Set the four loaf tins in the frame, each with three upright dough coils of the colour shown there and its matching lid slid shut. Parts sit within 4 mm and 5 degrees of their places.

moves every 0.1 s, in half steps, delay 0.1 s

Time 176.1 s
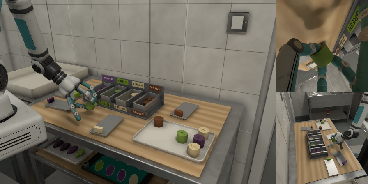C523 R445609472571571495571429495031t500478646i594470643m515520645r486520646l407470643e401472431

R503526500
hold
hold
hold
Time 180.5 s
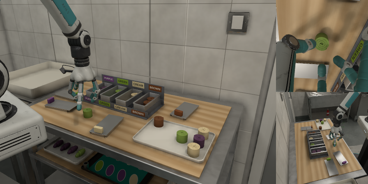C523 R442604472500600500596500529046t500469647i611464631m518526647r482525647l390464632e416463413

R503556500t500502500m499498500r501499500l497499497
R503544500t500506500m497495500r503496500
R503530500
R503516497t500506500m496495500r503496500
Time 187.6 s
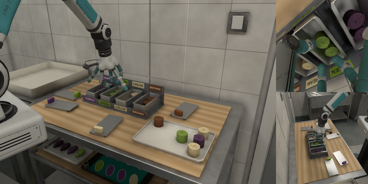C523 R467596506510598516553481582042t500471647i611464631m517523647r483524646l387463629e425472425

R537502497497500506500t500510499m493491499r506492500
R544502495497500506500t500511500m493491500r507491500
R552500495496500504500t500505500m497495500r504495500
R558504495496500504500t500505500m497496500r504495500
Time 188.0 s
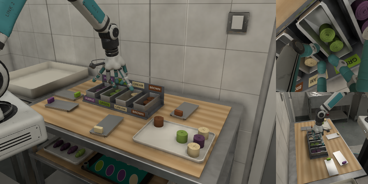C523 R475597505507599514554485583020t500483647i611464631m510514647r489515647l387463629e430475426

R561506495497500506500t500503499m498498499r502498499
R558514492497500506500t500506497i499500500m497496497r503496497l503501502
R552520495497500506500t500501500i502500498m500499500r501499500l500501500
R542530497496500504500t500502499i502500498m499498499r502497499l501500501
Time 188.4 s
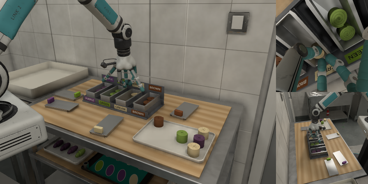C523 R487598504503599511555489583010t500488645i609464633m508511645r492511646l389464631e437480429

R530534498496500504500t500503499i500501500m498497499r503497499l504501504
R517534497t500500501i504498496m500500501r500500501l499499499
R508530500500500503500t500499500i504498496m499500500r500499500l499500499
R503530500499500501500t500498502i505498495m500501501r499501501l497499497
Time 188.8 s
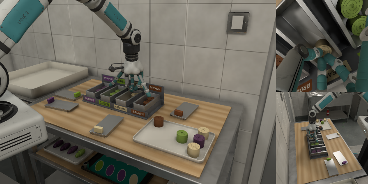C523 R492605504500600509555493583008t500488646i609465633m508510646r492510647l390464631e441485432

R503530500t500499501
R503522500
R501512499i502499498
R500510497
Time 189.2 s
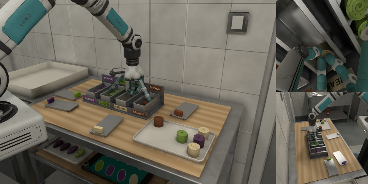C523 R492609504500600509555493583008t500487647i609465633m508510647r493509646l389464631e442487433

R500508497r499502501
R499506496i504499496r499503502
R499506496m500501500
hold
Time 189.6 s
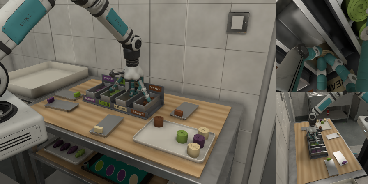C523 R492609503500600509555493583009t500487647i609465633m508510647r493510646l389464631e442487433

R500504497
R500498497m499500500
R501490499r498502501
R503474500
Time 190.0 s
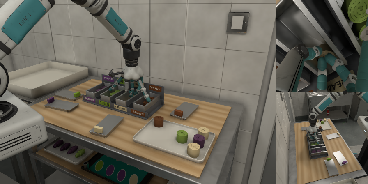C523 R491609503500600508555493583011t500487647i609465633m508511647r492511647l389464631e442486432

R503460497r500500499
R497458489507500493500r501499499
R493466482514500486500
R490472479517502483500
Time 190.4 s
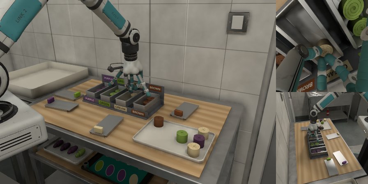C523 R491600501505599514554486583010t500487647i609465633m507511647r492511647l389464631e437479427

R490480479514502483500
R496490487508500489500
R500498497
hold
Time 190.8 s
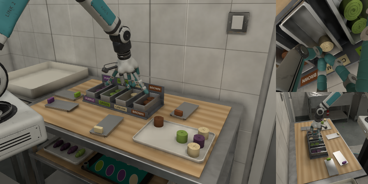C523 R489597499514597520553475581010t500487647i609465633m507511647r492511647l389464631e433474422

R503502500
R504502496t500498500m501501500r499501500
R513502481499500501500t500495500m503504500r497504500
R525502463497500503500t500492500m505506500r495506500
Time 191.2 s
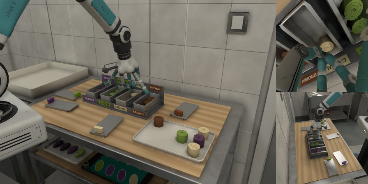C523 R490597497513597520553476581013t500485647i609465633m508512647r491512646l389464631e433473421

R538502442497500503500t500490500m506508500r494508500
R544500426497500503500t500489500m507509500r493509500
R550502415494500503500t500489500m507509500r494509500
R554502410493500504500t500493500
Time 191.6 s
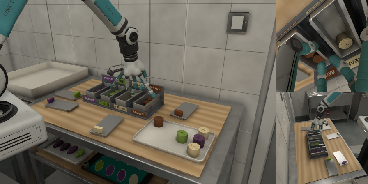C523 R498597482511598517553479582038t500472647i609465633m515521646r484522646l389464631e436472415

R556502409493500504500m503504500
R554502407493500504500
R554504407493500504500
R556502409494502503500
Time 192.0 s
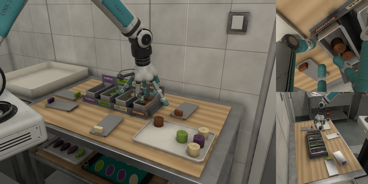C523 R509597462508599513554485583046t500469647i609465633m518525646r482525646l389464630e441471408

R556502409494502503500
R554502407493500504500
R554504407493500504500
R556504409492500503500
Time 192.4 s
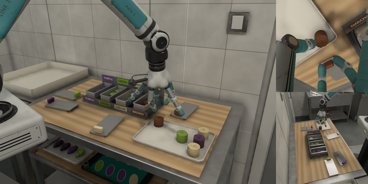C523 R521597439505600509555490583046t500469647i609465633m518525646r482525646l389464630e446472401

R554502410492500503500
R553502409494500503500
R554502407494500503500
R556502409494500503500
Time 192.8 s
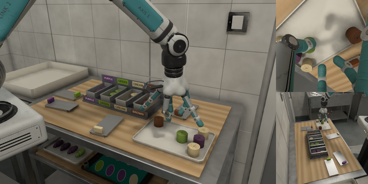C523 R531597422503600505555494584046t500469647i609465633m518525646r482525646l389464630e452474395

R554504413493500504500
R549504419493500504500
R540506433
R531508449496500501500
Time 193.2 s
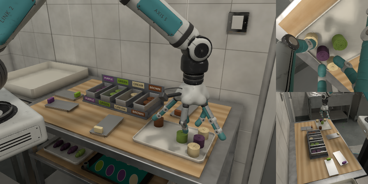C523 R540597405500600501555499584046t500469647i609465633m518525646r482525646l389464630e459478389

R518506473
R508504491
hold
hold
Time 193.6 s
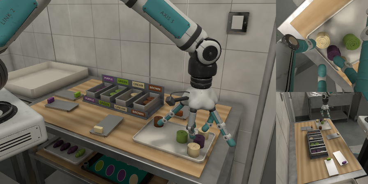C523 R542598401500600500555500584046t500469647i609465633m518525646r482525646l389464630e460480388

hold
hold
hold
R504504501
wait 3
R500528500
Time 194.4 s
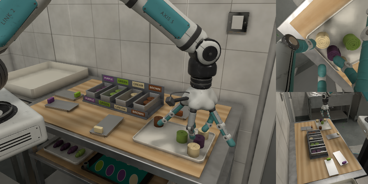C523 R542598401500600500555500584046t500469647i609465633m518525646r482525646l389464630e460480388

R500552500
R500562500
R503554500t500502500m499499500r500499500
R503542500t500506500m497496500r502496500
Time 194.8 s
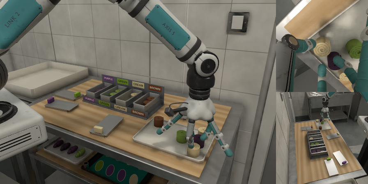C523 R542610401499600500555500584045t500470647i609465633m518525646r482525646l389464630e464484389

R503530500
R503516500t500506500m497496500r503497500
Rt500506500m497496500r503497500
Rt500501500m499500500r503496500
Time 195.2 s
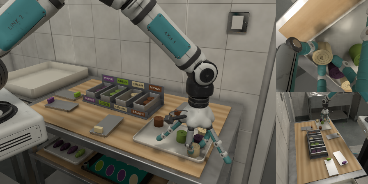C523 R542613401500600500555500584036t500476648i609465633m516522647r484522647l389464630e466486389

Rt500503498m498498499r501498499l499500499
Rt500506496i501500499m497495497r503496497l502501502
Rt500506497i498501502m497496498r502498498l505502504
R503500500t500504499i498501502m498497499
R504486499t500503499l503501502
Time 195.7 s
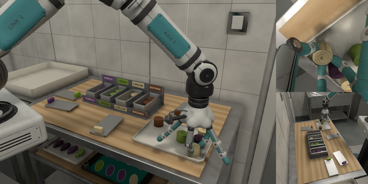C523 R542613401500600500555500584034t500476646i606466635m515521647r485521646l395466636e466486389

R506466500500502500500i499500500
R504448501m498497498l498499498
R497436506501500499500
R483438517i495501503
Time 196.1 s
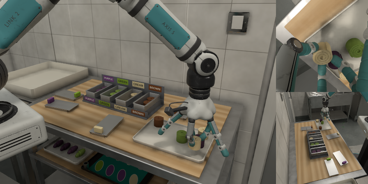C523 R542602401501600500555499583034t500476647i605466636m515521646r485521646l399467639e461481389

R469448531504500499500t500504498i494502504l496499497
R452464549506500497500r502497499l496499497
R440480561506500497500i496502503
R433492569506500497500i497501502l497499498
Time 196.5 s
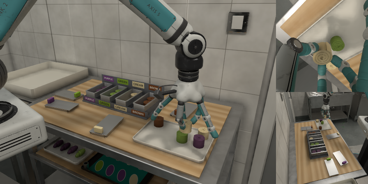C523 R531593411503600504555495583033t500477646i599468640m515521646r485521646l398467639e450472391

R431500570506500497500
R429502570507500499500i498500501m498497499l498499499
R429502570507500499500i498501501r502497498
R431502570506500497500t500504498i498501501l501500500
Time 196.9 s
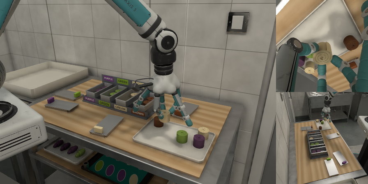C523 R516593427506600508555490583033t500477646i596469641m515520646r485520646l397466638e440467394

R431502570506500497500i498501501m498496498
R430502571507500499500
R429502570507500499500
R430502569506498497500i498500501m498497499l497499498
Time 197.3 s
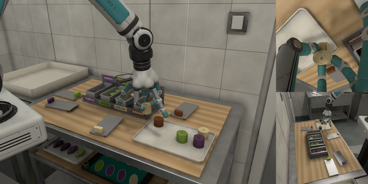C523 R498593444509599512555485582032t500477646i595469642m515520646r485520645l402468641e431463397

R431500570506498497500
R433502571507500499500
R437502576507500499500
R447502583506500497500
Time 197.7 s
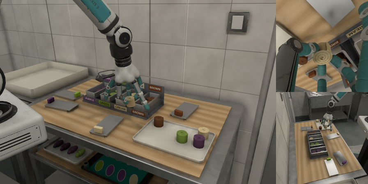C523 R486593458511598516554481582032t500477646i593469643m515520646r485520645l399467639e424461400

R460502590506500497500
R483502595507500499500
R502502598507500499500
R519504592
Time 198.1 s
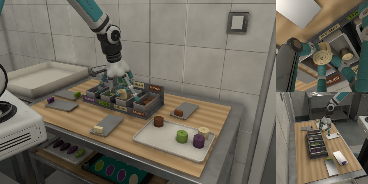C523 R480593478513597519554477581032t500477646i593469643m515520646r485520645l399467639e425464408

R529508582506498497500
R529518565
R523530545504500499500
R516546527
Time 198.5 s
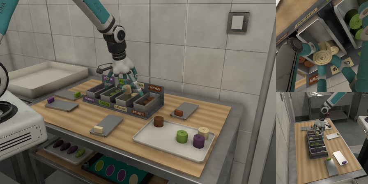C523 R486597493515597522553474581032t500477646i593469643m515520646r485520645l399467639e430470418

R510554515
R507548507
R506536503
R504520501m497497498
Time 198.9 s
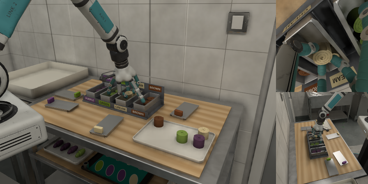C523 R487606495515596522553473581032t500477646i593469643m515520646r485520645l399467639e434475423

hold
hold
hold
hold
R504506501
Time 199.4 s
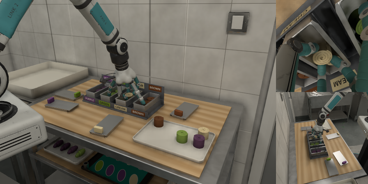C523 R487607495515596522553473580032t500477646i593469643m514520646r485520645l399467639e434475424

R506512503
R504512501
R503508500t500503499m498498499r502498499
Rt500501500m499499500r500499500
